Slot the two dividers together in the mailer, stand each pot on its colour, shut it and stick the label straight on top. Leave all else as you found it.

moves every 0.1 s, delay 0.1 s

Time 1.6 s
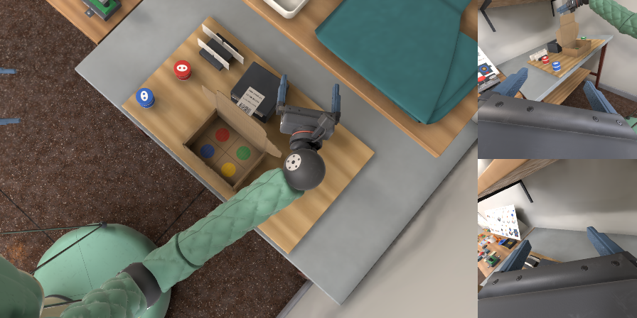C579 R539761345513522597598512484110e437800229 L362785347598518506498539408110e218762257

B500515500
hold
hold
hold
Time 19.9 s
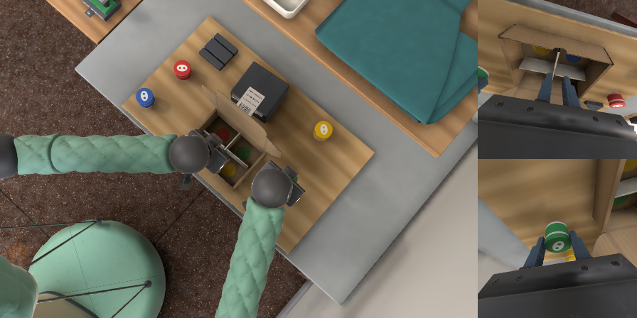C579 R526805297526594523428503570047e476786168 L485805319526593525427502568036e350789311

R445482536501498500500 L468501560500501498530
R454491543502497501500 L469503561
R466499537502498502500 L468505562501500499500
R479503525502499501500 L469503560502500500500e472490528
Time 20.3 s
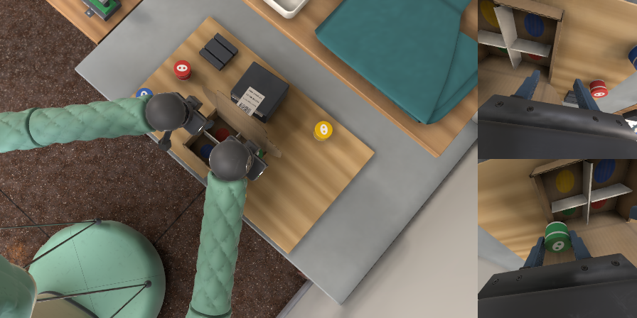C579 R507801313524594525427501568047e471791183 L473807345528593525428503569066e336788323

R490503511 L468504559502499501500e473489528
R496500503 L469503556502498501500e476489524
L475503544
L484502528
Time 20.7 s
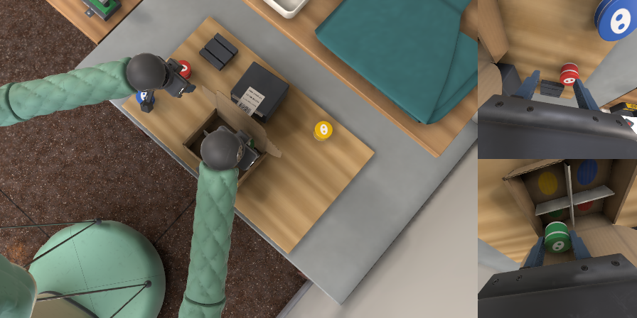C579 R505802316524594526426500568047e469792185 L461809368526592527427501568066e325784332

L492501514
hold
L499499499
hold
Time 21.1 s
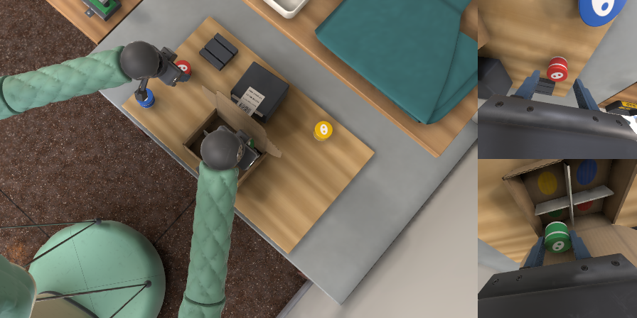C579 R505802316524594526426500568047e469792185 L460810372526592528427501568066e323783334

R499500499
R499509499 L500504501
R499521500 L501509503
R498531500 L503515505501499501500
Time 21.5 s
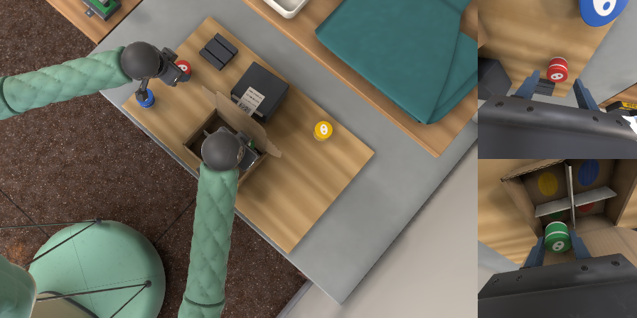C579 R505807316524594526426500568047e468792184 L460812373526592528427501568066e324783333

R498535499 L504518506
R498526499 L504517505500500500500
R498516499500500500506 L502513504500500499478
L501505502
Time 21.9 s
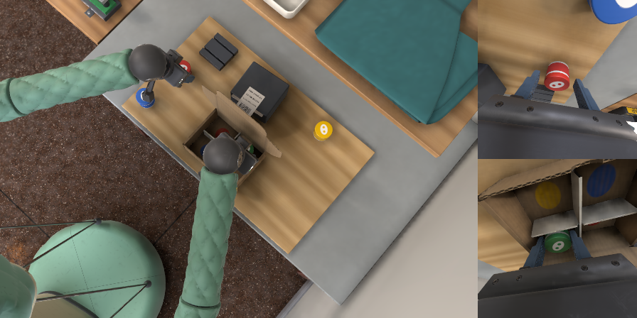C579 R505819316524594526426500568047e465793181 L462819375526592528426500567066e325784332

R499501500 L499500500500500500500
R499498500 L499498500
R499497500 L499497500
R499488499 L500489498
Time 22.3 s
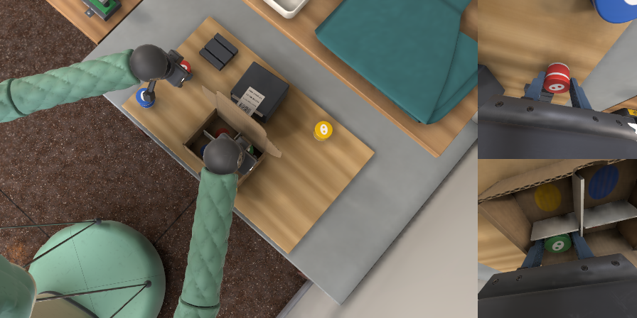C579 R505819316524594526426500568053e465793181 L462820375525592528426500567047e326784332

R499477499 L500480493500499499500
R501466497501499501500 L503473476501499499500
R505462492502498503513 L507472457501499498500e509505491
R521473478502497503500 L512472444501499499500
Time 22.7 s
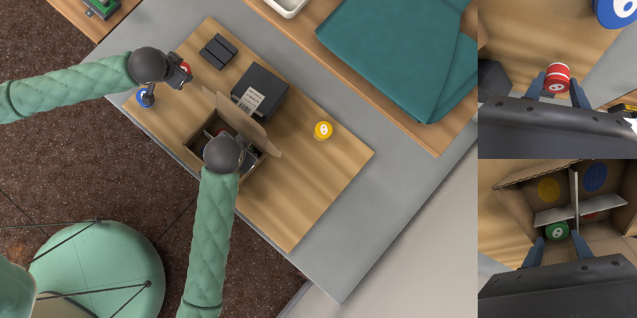C579 R506807315522594528425498567053e468792181 L464810365527592529425501566047e327785330

R536489465503496503500 L516476443
R547500461503495502500 L524480444
R553503466502494500500 L531484448
R560504480501494498500 L539490455499501500500e545498484
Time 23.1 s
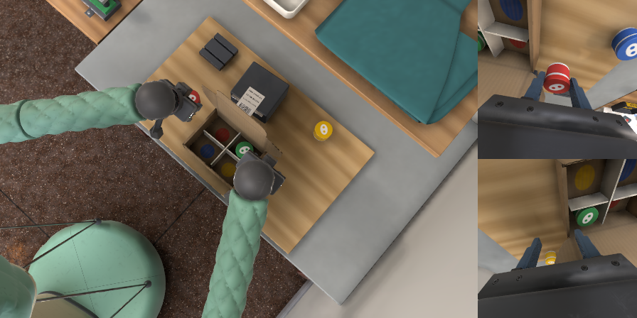C579 R524806300517593532421493561066e476785166 L474802342526592530425500566047e338788322

R561504497500495498500 L543497465499501501500e547494487
R554503521499496497500 L536502478499501501500
R547502540499496496500 L525503486
R534502553499497496500 L510501495500501500500
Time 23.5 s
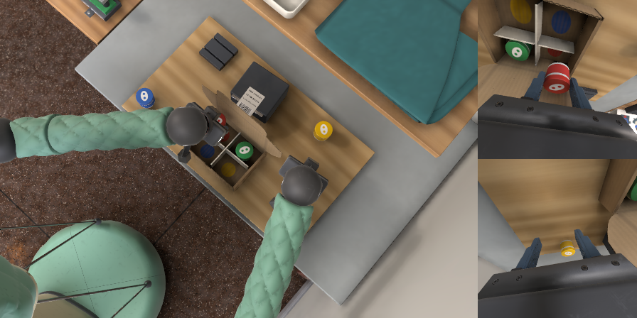C579 R549808307518593533417496555066e489780175 L489803331525592529425499567047e353786317

R521501554 L501498498
R511500545500499497500
R505499529
R501499514
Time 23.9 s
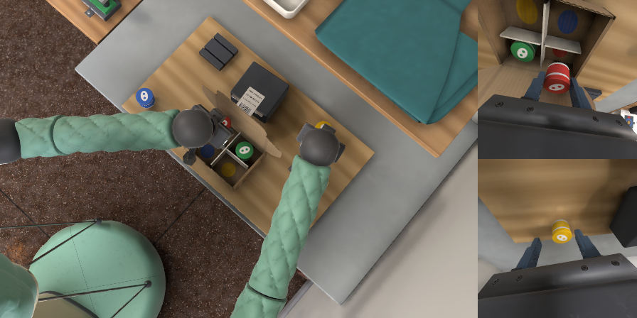C579 R556810325520592532416500554066e494779192 L490803330526592529426499567047e354786316

hold
hold
hold
hold
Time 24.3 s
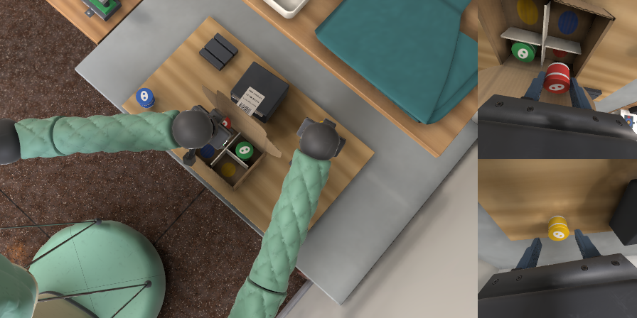C579 R556810326520592533416500554066e495779194 L490802330526592529426499567047e354786316

hold
hold
R499498500 L498498500
hold
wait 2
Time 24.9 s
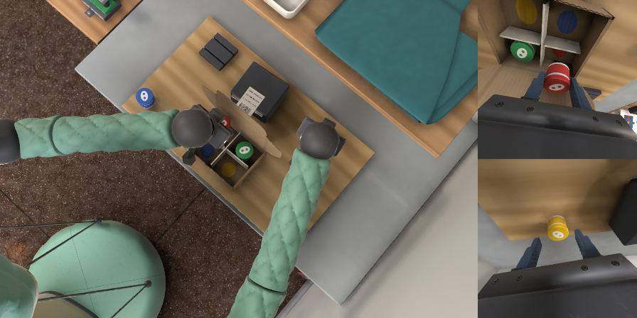C579 R556810326520592533416500554066e495779194 L490802330526592529426499567047e354786316

R500503501 L499510500
R501509503 L498522500
R502515506 L498532499
R503518507 L499534499
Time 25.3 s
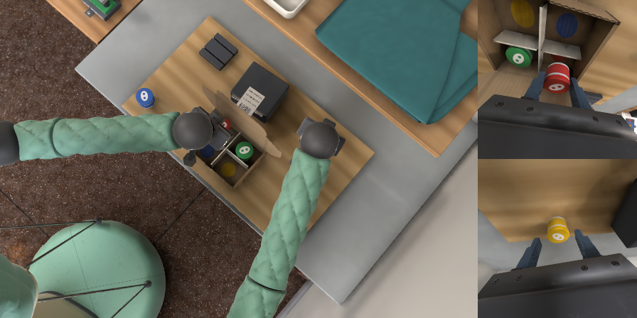C579 R557814328520592533416500554066e494780195 L490811330525592529426499567047e352787315

R503516506 L499526499
R502511504500500500478 L498516499499501500506e500500500
R500505502 L498506499e502498503
hold
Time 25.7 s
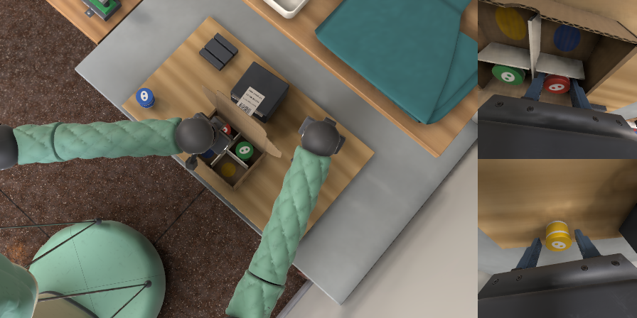C579 R559820330520592533416499554062e493780198 L489820330525593528427500568053e350788314

hold
R499498499
hold
R499496499 L499497500
R499488498500501500500 L499488500
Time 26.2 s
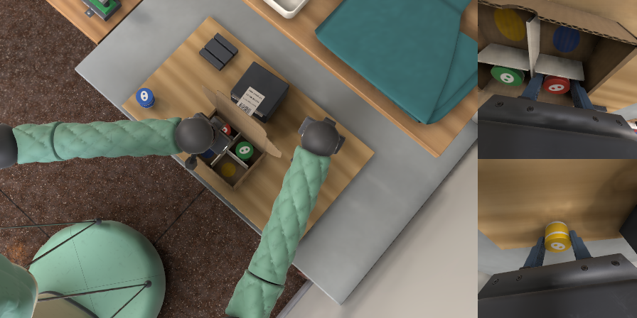C579 R559820330520592533416499553047e493780198 L489820330525593528427500568053e350788314

R499479493500502500500 L499478500
R496470476500503500500 L496466500500500499500
R491467457500505500500 L490462502500500499513
R482467446500506500500e492500457 L472473509500500499500
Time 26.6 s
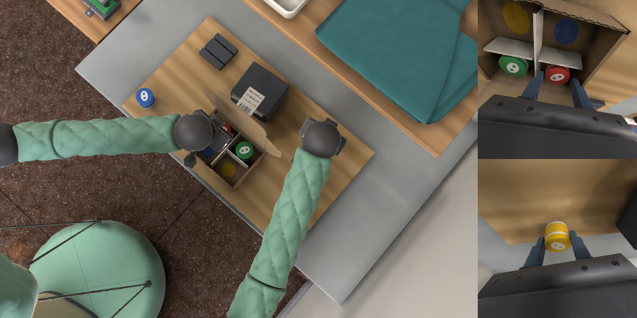C579 R558811323521592532418500557047e494779188 L489809330526593527427501568053e351787316

R472472446500505500500 L454490516499500499500e463504514
R461477452500505500500 L441502523e449506514
R450482461499505500500 L438506524499500500500e446504512
R441489474499504500500 L438507524499500501500e446502510
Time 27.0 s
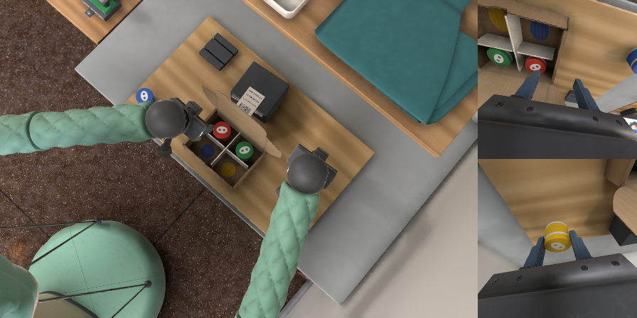C579 R545800302524592531422499563047e485781169 L469806338527592527427502568066e329790321

R437494485499503500500 L439507523499499502500e447499509
R434499497500503500500 L440505522e448497509
R434503506 L443503521500500502500
R436507513500501500500 L456502516500500502500
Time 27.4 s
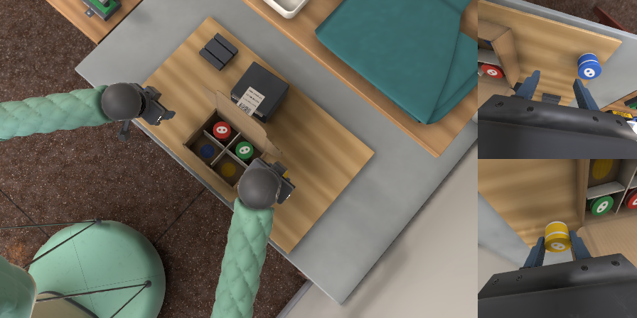C579 R518798297526592529425500567047e473786165 L444808348526593526426502568066e306789325

R441507516500501500500 L471501510
R454507515500501501500 L486501505500500501500
R471505510
R486502505
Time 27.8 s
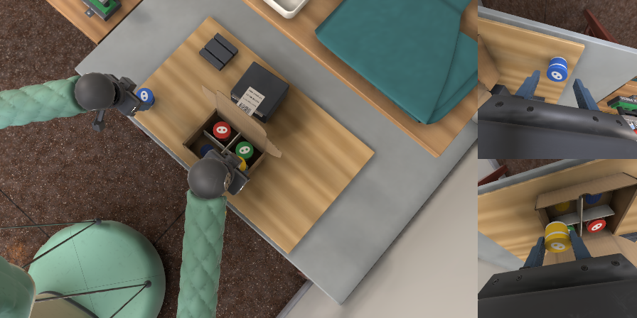C579 R496802304526592528426500568047e463792170 L433809352524594525427500568066e299788325

R494499501500500500500
hold
L499498499
hold
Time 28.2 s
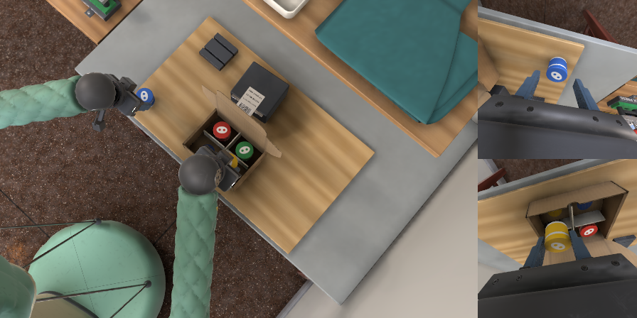C579 R494802305526592528426500568047e463792171 L434809352524594526426500568066e299788325

hold
hold
L499499499
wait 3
R499510500 L500504501
R499522500 L502510503
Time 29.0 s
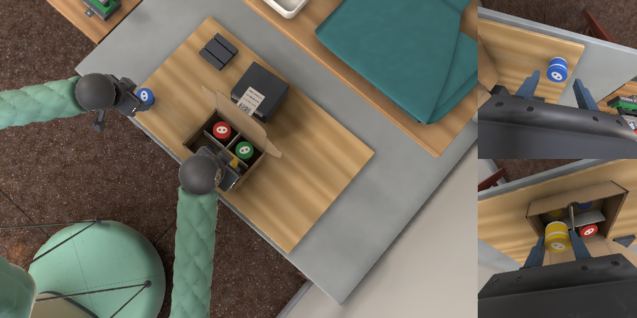C579 R494804305526592528426500568047e462792171 L434810352524594526426500568066e299788325

R499532499 L503516505
R499535499 L504519506
R498527499 L503517505
R498515499500500500510 L502512504500500500478
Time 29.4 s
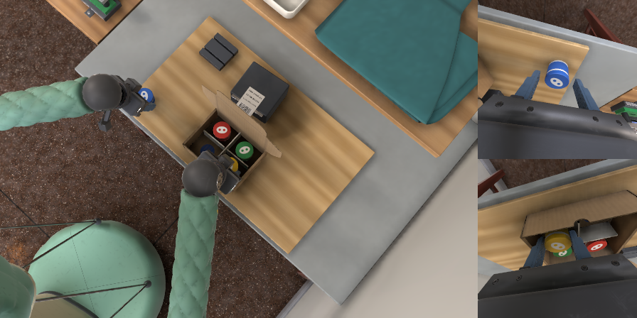C579 R494817305526592528426500568047e459793168 L436818354524594526426500568066e300789324

R499506499500500500506 L501505502
L500501501
L499499500
R498497500 L499498500
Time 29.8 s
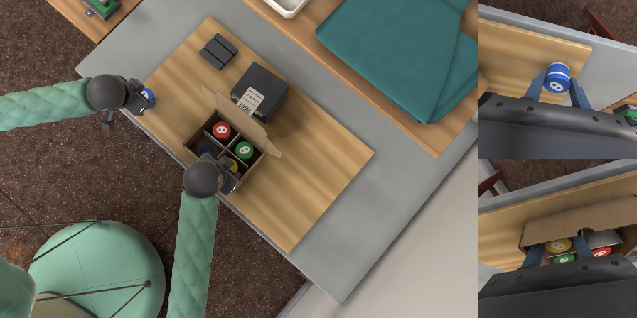C579 R494819305526592528426500568053e458793167 L437820355523594526426500568047e301789324

R498489500 L500490499500500499500
R499479500 L504480496
R499470500501501503500 L518474485498500498500e521500503
R498466499502502508473 L534472472497501497500
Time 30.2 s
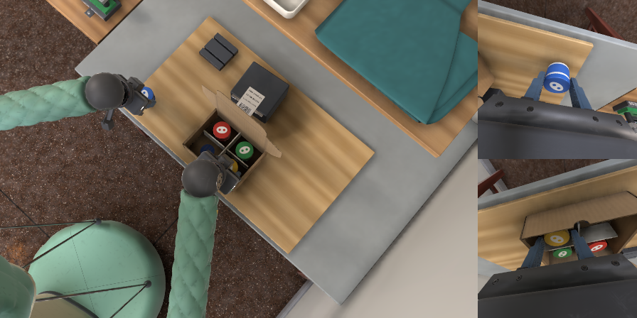C579 R494812305524593529427498568053e459793169 L440813352525594524426502568047e304789325

R496472499505503519500 L544474465
R494479499508504530500 L547476461
R494480497510501536500 L547479459
R497474494512496537500 L546482460e554499489
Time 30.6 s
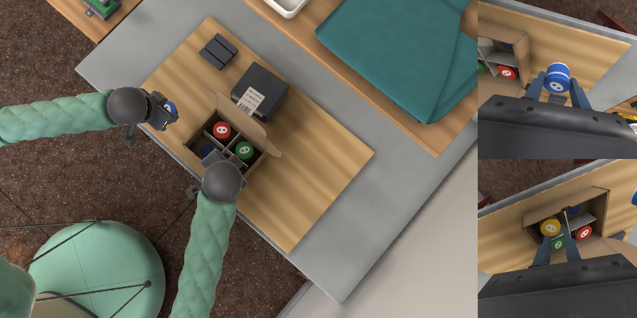C579 R493802304490592538437464569026e455795173 L459804336527594523427504568047e325791320

R506466489516486533500 L545489460501499501500e553498488
R515460485521478525500 L542495461502499502500
R524461484524473511500e526492503 L531500471502500502500
R530464486527470499500e532489504 L520502480502500501500
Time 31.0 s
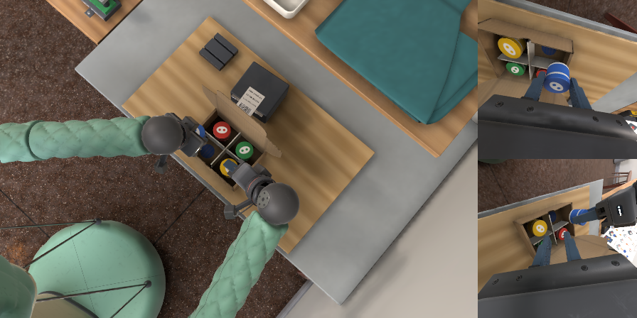C579 R499787298447568551440427534026e460794174 L477801321524594525426501568047e344790314

R531473491526471489500e537487504 L507502492
R532481494524471483500e539485503
R531488498521473479500e539483505
R530493502519474477500e538482505
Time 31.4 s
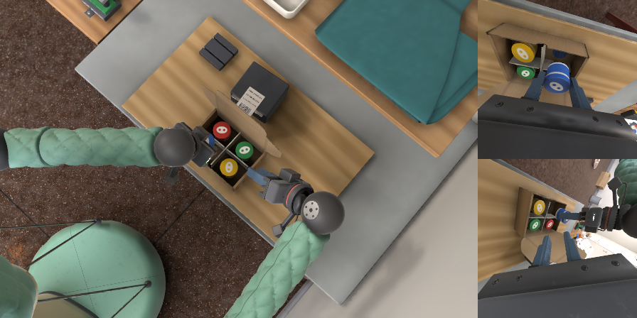C579 R513779296440563549422440481026e474788174 L479802319524594526426500567047e346790313

R529498506517474475500e537482507
R527503509515475474500
R523508514512476474500
R519512517510477474500
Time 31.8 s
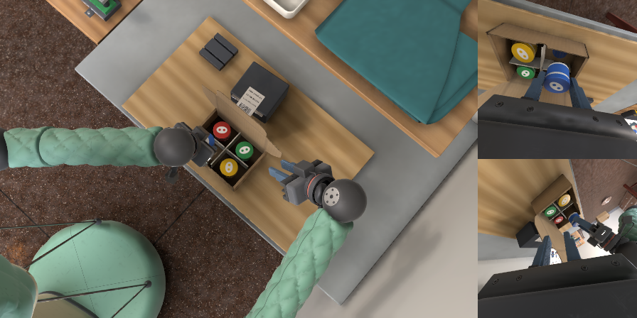C579 R525781299448574543422479441026e489780175 L479802319524594526426500568047e346790312

R513510515507482479500
R507507510504489486500
R502503505502495493500
R499500501501498497500
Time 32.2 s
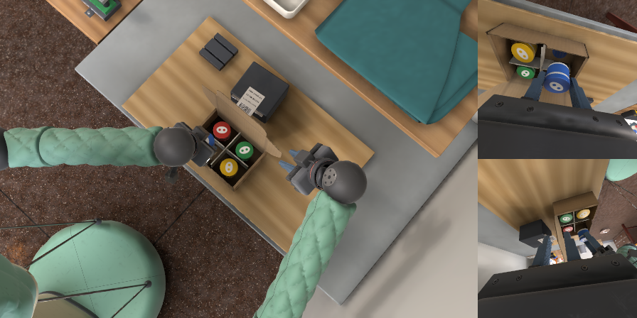C579 R530785304457582539432499426026e495776177 L479802319524594526426500568047e346790313

hold
R499498500
hold
hold
